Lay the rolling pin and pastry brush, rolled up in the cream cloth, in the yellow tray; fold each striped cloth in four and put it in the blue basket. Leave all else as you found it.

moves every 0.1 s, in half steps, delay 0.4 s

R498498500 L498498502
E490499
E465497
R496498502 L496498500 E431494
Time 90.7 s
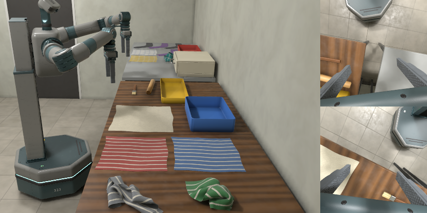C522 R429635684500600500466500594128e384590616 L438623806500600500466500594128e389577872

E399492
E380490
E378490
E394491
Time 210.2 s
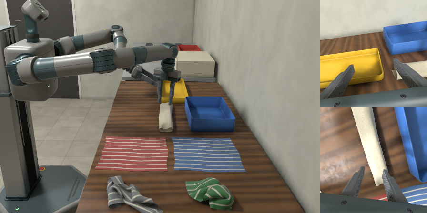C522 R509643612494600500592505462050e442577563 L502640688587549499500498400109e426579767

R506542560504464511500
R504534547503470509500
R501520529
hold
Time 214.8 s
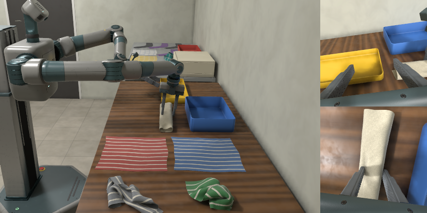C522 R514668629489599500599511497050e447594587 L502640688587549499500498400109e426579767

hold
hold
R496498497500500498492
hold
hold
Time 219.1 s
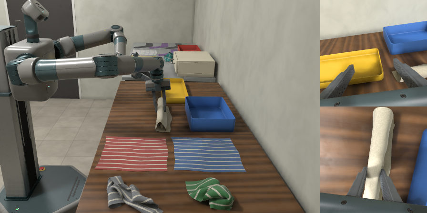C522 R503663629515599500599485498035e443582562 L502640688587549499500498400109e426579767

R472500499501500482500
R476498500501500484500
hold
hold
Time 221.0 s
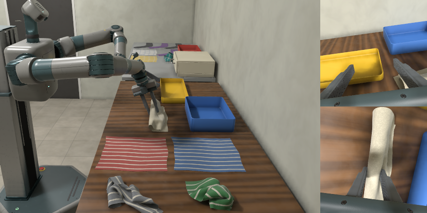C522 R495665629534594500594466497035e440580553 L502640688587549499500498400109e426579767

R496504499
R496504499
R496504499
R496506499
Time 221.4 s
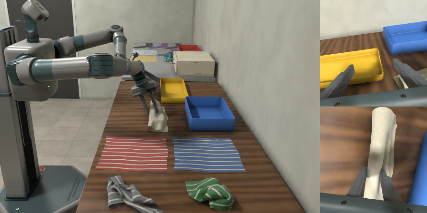C522 R495666629535594500594465498035e440580553 L502640688587549499500498400109e426579767

R496506499
R496506499
hold
R496502499
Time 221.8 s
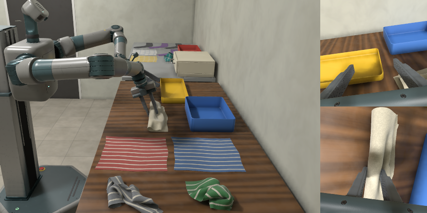C522 R494667629535594500594465498035e440581553 L502640688587549499500498400109e426579767

hold
hold
hold
R498500500500500500511
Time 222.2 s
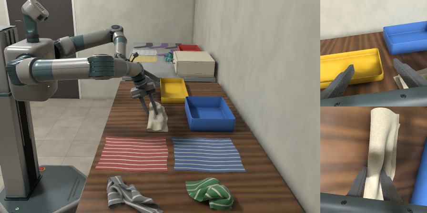C522 R494668629535594500594465498035e440581553 L502640688587549499500498400109e426579767

hold
hold
hold
R496504499502500502500
hold
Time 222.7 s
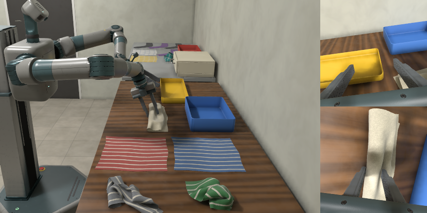C522 R494668629535593500593465498045e440581553 L502640688587549499500498400109e426579767

R492498499
R488488500
R482470499
R480448499e492466497
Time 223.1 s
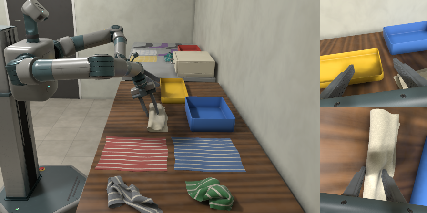C522 R494668629535594500594465498045e440581553 L502640688587549499500498400109e426579767

R480446499
R486462500
hold
hold
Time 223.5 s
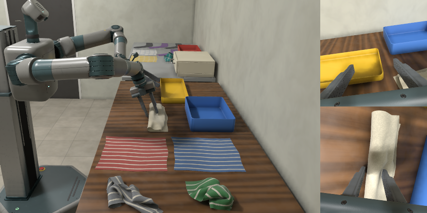C522 R492664629535594500594465498046e440579552 L502640688587549499500498400109e426579767

hold
hold
R494484487 L495502491501500496500
R492468474500498500500 L495508483501500494500
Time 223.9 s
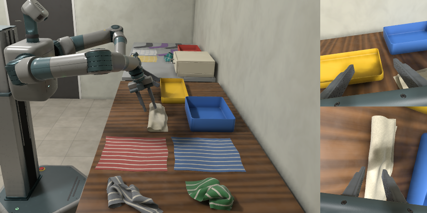C522 R491660629535594500594465498046e439576552 L502640688587549499500498400109e426579767

R489446456498496500500 L495518471502500490500
R488432441 L495524459504500489500
R484430426 L499528445504500487500e543536438
R483438418500498500500 L505526432504500488500e547534425
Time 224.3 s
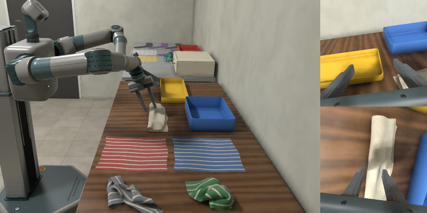C522 R490658628534594500594466498046e438575550 L501641687588547499500498400109e427580766

R481452410 L514522417502500488500e549532413
R482464404 L520518408e547532404
R480474401e449498420 L523518400499500492500e546532398
R482478402e448500424 L525514399e542530398
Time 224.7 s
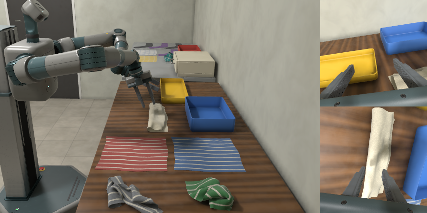C522 R488648617535594500594465500046e432569540 L501645679591542500500500400109e433586757

R480478403 L523514398499500494500e536530395
R480480403 L523516400501500494500e531532398
R482480404 L523518400501500492500e525534399
R484480404 L523522402e521530400
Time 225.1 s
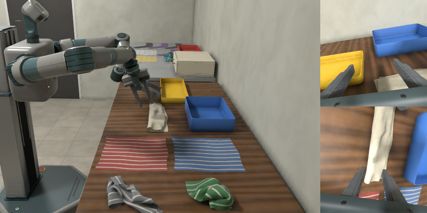C522 R485643601535594501594465500046e423568526 L505649663593538500500500400109e440590741

R485488406 L518534406499500494500e517532397
R488486413 L515540413e513526399
R492492430 L506546428e507526412
R495494446 L503542448e503522434
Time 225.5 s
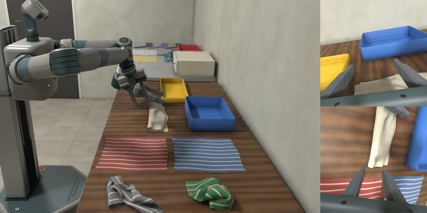C522 R482640585535594501594465500046e412569514 L509652647594534501501501400109e445595724

R497496469 L501528470
hold
hold
hold
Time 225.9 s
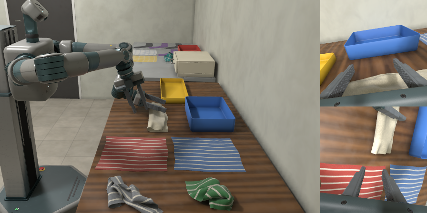C522 R481638572535594501594465500046e404571506 L511659633595533501501500400109e446599709

L498498502
hold
hold
hold
